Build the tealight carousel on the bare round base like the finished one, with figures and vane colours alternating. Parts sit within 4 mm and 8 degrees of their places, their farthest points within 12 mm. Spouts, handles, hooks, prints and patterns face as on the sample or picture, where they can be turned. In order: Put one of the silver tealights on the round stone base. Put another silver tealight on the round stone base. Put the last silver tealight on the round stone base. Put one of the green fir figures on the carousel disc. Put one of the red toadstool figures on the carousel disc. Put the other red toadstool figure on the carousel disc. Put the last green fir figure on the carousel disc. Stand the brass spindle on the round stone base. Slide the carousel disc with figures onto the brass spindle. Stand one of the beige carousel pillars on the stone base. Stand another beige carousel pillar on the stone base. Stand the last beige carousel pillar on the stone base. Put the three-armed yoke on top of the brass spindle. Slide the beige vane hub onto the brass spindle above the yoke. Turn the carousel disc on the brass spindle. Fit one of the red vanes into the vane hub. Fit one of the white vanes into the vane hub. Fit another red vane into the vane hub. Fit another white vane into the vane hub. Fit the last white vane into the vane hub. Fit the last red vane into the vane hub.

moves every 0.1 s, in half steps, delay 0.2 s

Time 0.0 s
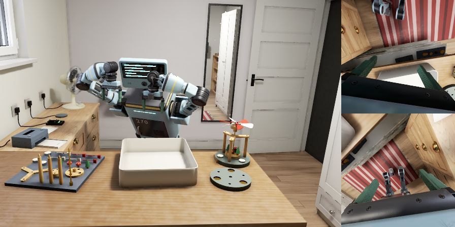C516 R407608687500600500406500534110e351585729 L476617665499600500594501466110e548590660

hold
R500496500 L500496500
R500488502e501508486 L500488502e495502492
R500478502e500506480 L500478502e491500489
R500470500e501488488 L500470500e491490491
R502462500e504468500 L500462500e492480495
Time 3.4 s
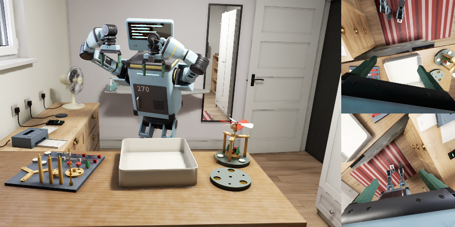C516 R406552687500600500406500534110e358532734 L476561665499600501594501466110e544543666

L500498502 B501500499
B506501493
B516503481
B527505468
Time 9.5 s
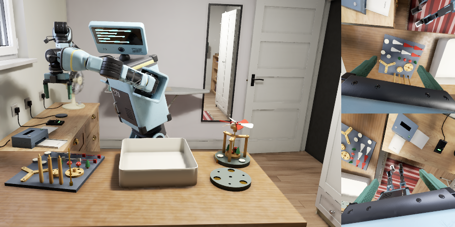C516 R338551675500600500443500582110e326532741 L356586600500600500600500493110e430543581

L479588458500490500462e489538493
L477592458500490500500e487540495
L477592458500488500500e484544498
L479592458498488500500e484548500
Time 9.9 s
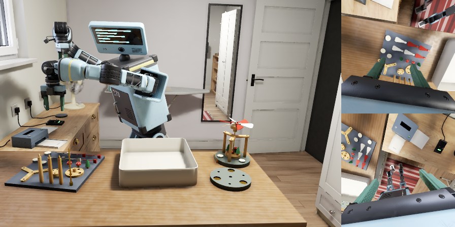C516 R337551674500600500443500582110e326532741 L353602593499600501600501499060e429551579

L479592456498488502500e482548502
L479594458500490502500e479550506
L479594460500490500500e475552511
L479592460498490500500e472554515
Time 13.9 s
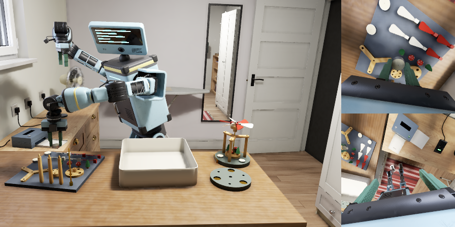C516 R338551674500600500443500582110e326532741 L364637569498600499598502518033e438569572

L627500486
L625496484
L625498484
L625500486
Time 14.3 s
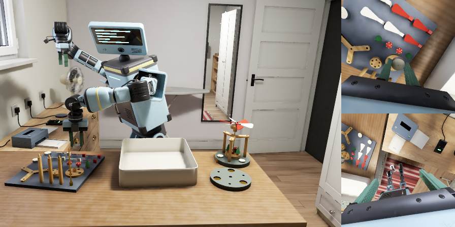C516 R337551674500600500443500582110e326532741 L391636566498600499598502518033e464566566

L625498486
L625498486
L623498484
L621496484
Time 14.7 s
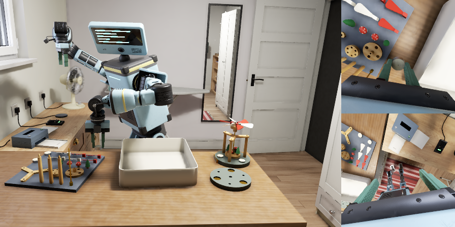C516 R337551674500600500443500582110e326532741 L419636562498600499598502518033e492570568

L623496486
L623498486
L623498484e589530579
L625498484e582534581
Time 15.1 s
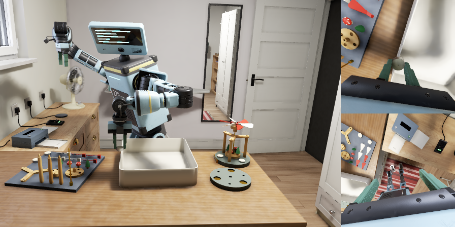C516 R337551674500600500443500582110e326532741 L445635559498600500598502518033e517575580

L623498486e570530583
L623498486e559518580
L625498486e551516579
L621494484e542512574
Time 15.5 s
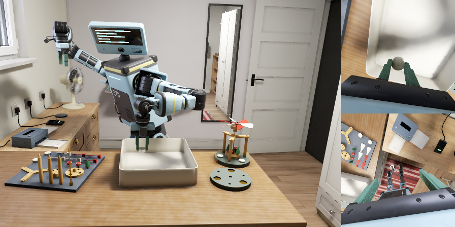C516 R337552674500600500443500582110e326532741 L473635556498600500598502518033e536581598

L623500486e534508567
R500500500 L623496484500500498500e527500557
L623496484e522500552
L623496486e514500539
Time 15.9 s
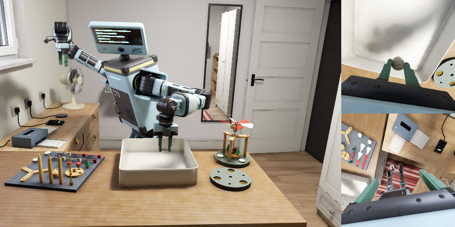C516 R338551674500600500443500582110e326532741 L499635553498600499598503518033e545584614

L623498486e512498533
L623498484e509494525
L623506484e506494515
L619516485e500500504
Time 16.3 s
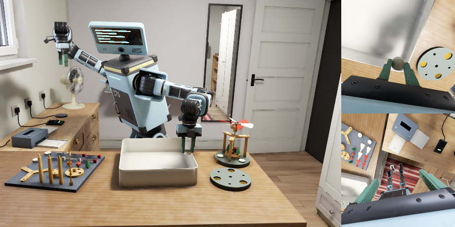C516 R338551674500600500443500582110e326532741 L527634550498600499598502518033e549584623

L611538488e497506494
L599560487e493518489
L571582490
L544594493500500498500
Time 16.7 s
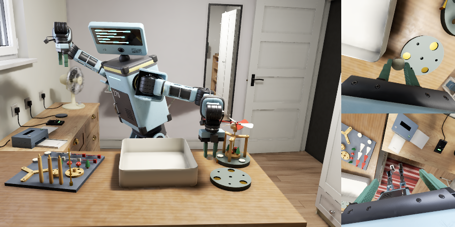C516 R337551674500600500443500582110e325533741 L552640547498600499598503518033e549584625

L518580496
L504556498
L500528498
hold
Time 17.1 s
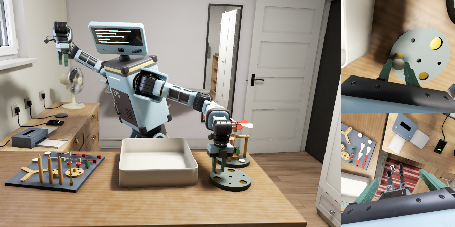C516 R338551674500600500443500582110e326532741 L560658546498600499598502519033e547590621

hold
L498500500
hold
hold
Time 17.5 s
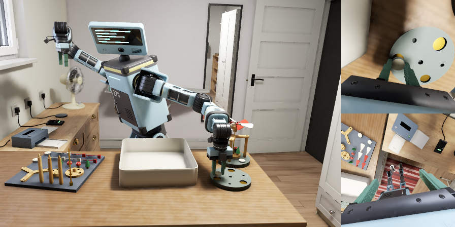C516 R338551674500600500443500582110e326532741 L560660545498600499598502519033e547591621

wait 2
L500502500
L500506502
L500508502
L498510502
L498510502
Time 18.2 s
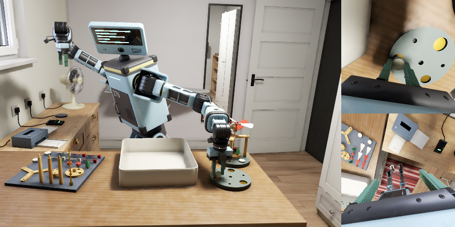C516 R338551674500600500443500582110e326532741 L560660545498600498598502519033e547591621

L500508502
L500508500
L500510500
L500510498
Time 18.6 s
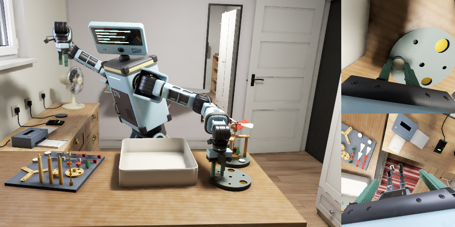C516 R338551674500600500443500582110e326532741 L560662546499600499598502519033e546592621

L500510500502500500500
L500508500
hold
hold
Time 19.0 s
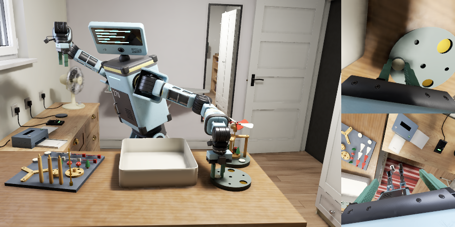C516 R338551674500600500443500582110e326532741 L560665546499600499598502519033e546593620

L500500500
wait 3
L500500500500500500511
hold
hold
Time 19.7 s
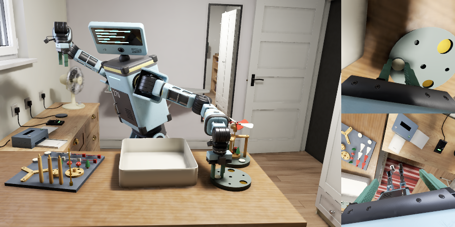C516 R338551674500600500443500582110e326532741 L560665546499600499598502519033e546593620

hold
L500496500
L500484500
L498466500
L498444500
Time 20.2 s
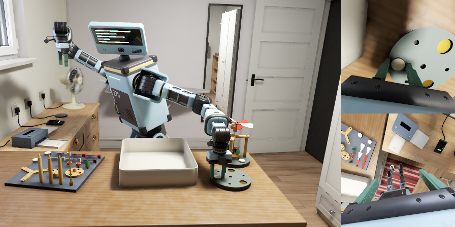C516 R338551674500600500443500582110e326532741 L560665546499600499598502519044e546593620

L488424503
L467408508498500500500
L439410515
L414430522498500498500e512484531
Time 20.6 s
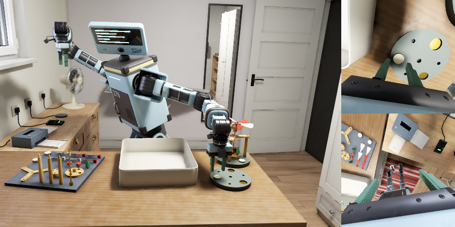C516 R338551674500600500443500582110e326532741 L559653546499600499598502518044e548588622

L394456526498500498506e507498527
L384478527496500500500e504504520
L380492527e501508508
L379500530496500500500
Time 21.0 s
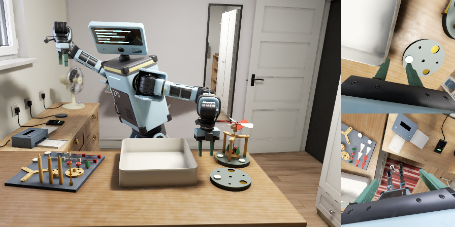C516 R338551675500600500443500582110e326532741 L542637551500600497598501518048e550583629

L379506530
L379506530498500502500e493506477
L376506528496500502500e488508463
L377506530496500500500e485506453
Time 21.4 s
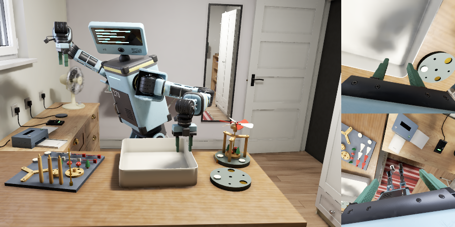C516 R338551674500600500443500582110e326532741 L516636557501600494598500518050e550584629

L379504530496500500500e479504442
L381504529e472498429
L381502529496500500500e463494418
L381504529496500500500e449488407
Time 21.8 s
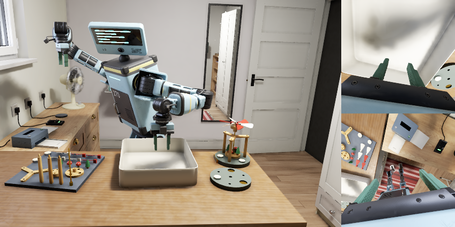C516 R338551674500600500443500582110e325533741 L489637564501600492598501518050e547585619

L381504529e439482400
L380502527496500502500e422474396
L379502530496500500500e406466394
L381504531496500500500
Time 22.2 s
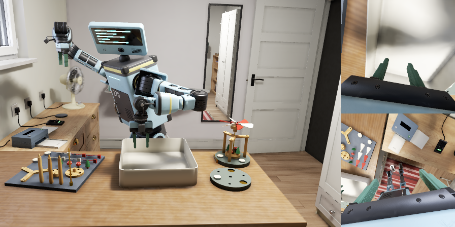C516 R338551674500600500443500582110e326532741 L463638570501599489598501518050e536582599

L381504529
L381504529498500500500
L381504529496500500500e354458436
L379502530496500500500e352464452
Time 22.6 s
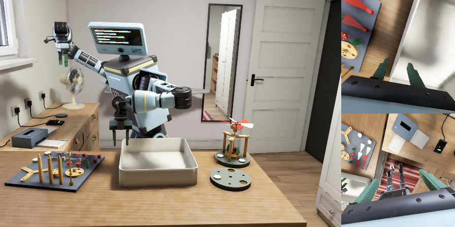C516 R338551674500600500443500582110e326532741 L437638576502599486598501518050e513574577

L381500529496500500500e356472470
L381504531e358482486
L379502530496500500500e359486500
L381504529e364492511
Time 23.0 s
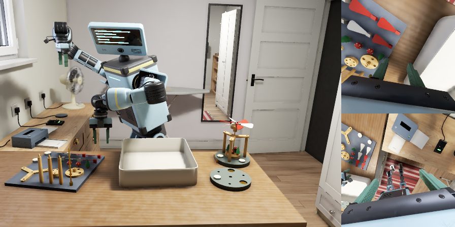C516 R337551674500600500443500582110e325533741 L411639583503599484598500519050e480567566

L381504529496502500500e372496522
L381504529e379500532
L379502530496500500500
L383504529496500500500
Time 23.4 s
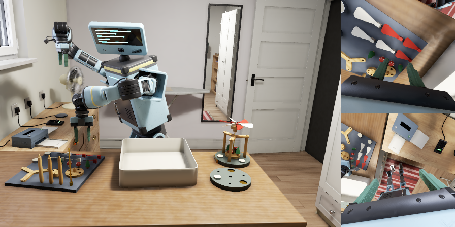C516 R337551674500600500443500582110e326532741 L385640589503598481598500519050e450565568

L381504529496500500500
L382508527496500500500
L388522529496502500500e404522573
L400542525496502500500e414532576
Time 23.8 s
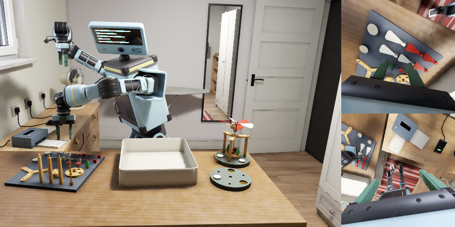C516 R338551674500600500443500582110e326532741 L359640596504598479598500519050e425567579

L421554517
L455558509
L482546500
L498524496
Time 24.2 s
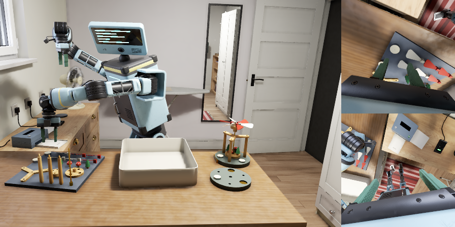C516 R337551675500600500443500582110e326532741 L337648602505597477598500519050e406574595

L500506498498500502500
hold
hold
hold
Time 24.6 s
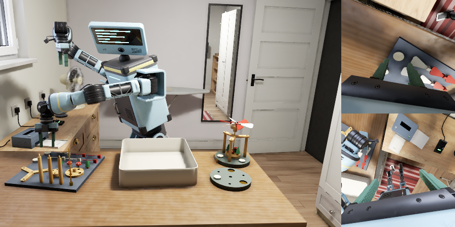C516 R338551674500600500443500582110e326532741 L335654602504597476598501519050e404579597

hold
hold
L502518498
L502538498500500498500
L500544498
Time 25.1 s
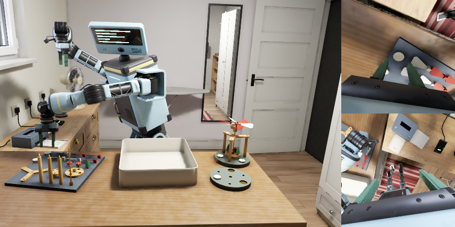C516 R338551674500600500443500582110e326532741 L335655602503597476598501519050e404579597

L498536498
L500520500
hold
hold
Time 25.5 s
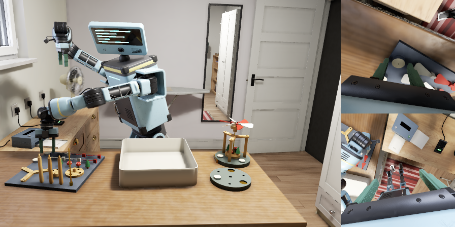C516 R337551674500600500443500582110e326532741 L335663602504597476598500519050e404584599

L500500498500500500480
hold
hold
hold
hold
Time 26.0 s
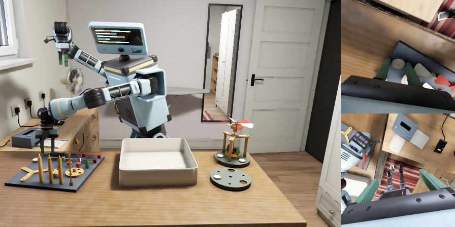C516 R338551674500600500443500582110e326532741 L335663601504597476598500519035e404584600

hold
L508474501
L518446502e515456472
L538422496500494500500e531438456
L561414491500488500500e548436442
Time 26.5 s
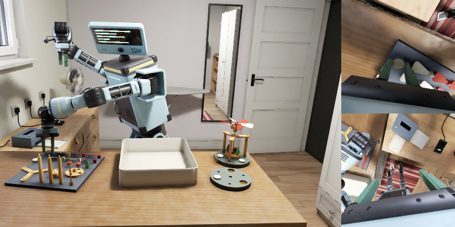C516 R337551674500600500443500582110e326532741 L336659602504597476598501519033e404583598

L585418484500482500500e567440434
L602434479502478498500e579450433
L612446473502476498500e589458436
L617460471500476498500e594470441
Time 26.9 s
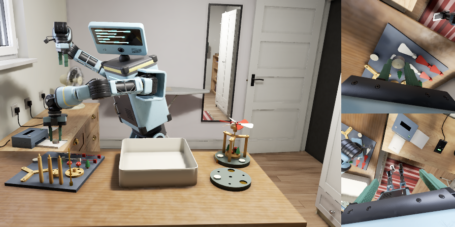C516 R338551674500600500443500582110e325532741 L351642599506597476596501528033e414570587

L621466470500474500500e601472448
L624474472500472498500
L624476472500472498500
L626480474502472498500
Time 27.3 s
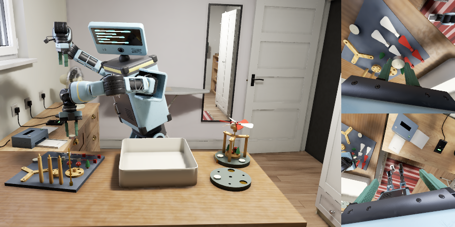C516 R338551674500600500443500582110e325532741 L376634593510597478589501545033e435562574

L626482476502472500500
L626484478500472498500
L627488480500472498500
L627490480500472498500
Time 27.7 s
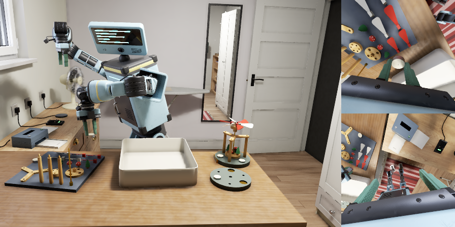C516 R338551674500600500443500582110e325532741 L403629588514597481578501562033e461561566

L629494482500472498500
L629496484500472498500
L627498486500472498500
L627498486500474498500
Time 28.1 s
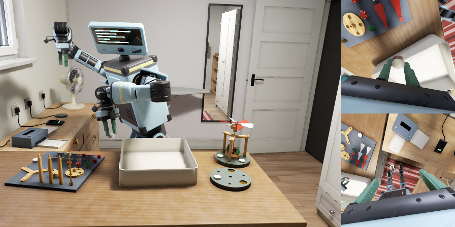C516 R338551674500600500443500582110e326532741 L431628584518597484564501577033e490566568

L627500486500474500500e637558587
L627500486500472500500
L627500486500472498500e613532612
L627498486500472498500e600492618
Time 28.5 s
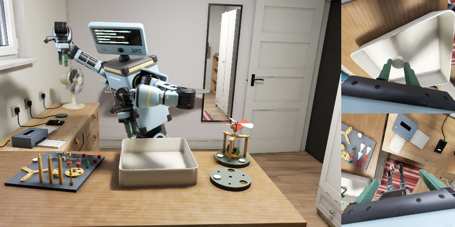C516 R337552674500600500443500582110e325533741 L458628581520597488547501588033e521577582

L629500486500472498500e586458621
L627500486500474498500e568434619
L625498484500474498500e548440609
L627496484500472498500e536466603
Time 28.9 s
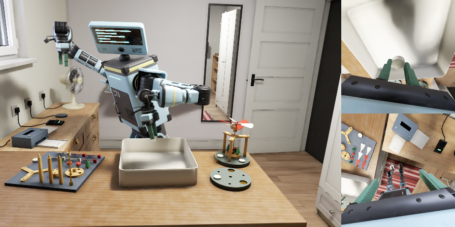C516 R338551674500600500443500582110e326532741 L486628578522597493528500596033e543577608

L625498486500472500500e527488594
L625500486500474500500e517496579
L625500486500474498500e511498565
L623500486500474498500e508498549
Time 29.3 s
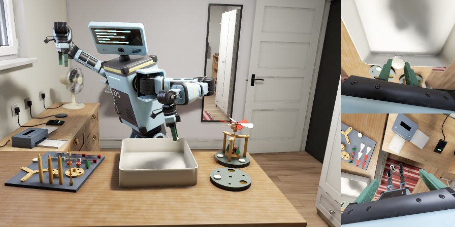C516 R338551674500600500443500582110e325532741 L513628575523597498507500600033e551569631

L623498486500474498500e504498536
L625500486500474500500e500478522
L625502488500472500500e497460508
L623504486500472498500
